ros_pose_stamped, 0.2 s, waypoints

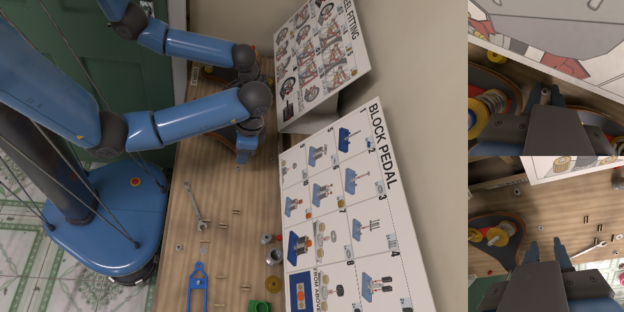R 517 -79 125, 0 0 -100, 0 -100 0, 32. L 591 184 40, 40 9 -91, 21 -98 0, 22. Base. Camera 432 -544 865, 7 52 -85, 99 3 11
right_pose: {position: {x: 0.5174, y: -0.0787, z: 0.1250}, orientation: {x: 1.000, y: -0.001, z: 0.000, w: 0.001}}
right_gripper: {position: 0.0317}
left_pose: {position: {x: 0.5906, y: 0.1841, z: 0.0398}, orientation: {x: -0.972, y: -0.102, z: -0.209, w: 0.023}}
left_gripper: {position: 0.0220}
base: {forward: 0.0000, left: 0.0000, turn_left: 0.000}

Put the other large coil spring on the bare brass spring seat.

right_pose: {position: {x: 0.5175, y: -0.0787, z: 0.1246}, orientation: {x: 1.000, y: -0.001, z: 0.000, w: 0.001}}
left_pose: {position: {x: 0.5928, y: 0.1841, z: 0.0314}, orientation: {x: -0.972, y: -0.102, z: -0.209, w: 0.022}}
base: {forward: -0.0001, left: 0.0000, turn_left: 0.000}
